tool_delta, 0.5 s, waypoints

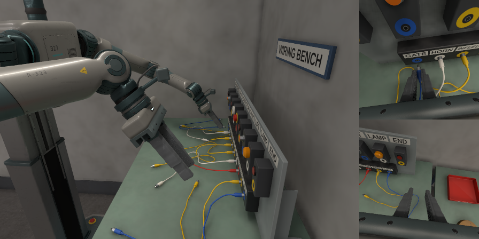R 6 286 408, 57 82 -6, -11 0 -99, 34. L 218 525 1153, 58 81 -7, -11 -1 -99, 12. Base. Camera 607, -1 38 92, 100 3 0

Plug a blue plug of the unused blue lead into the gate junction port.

R500500500 L500499501500500500488 B500500500
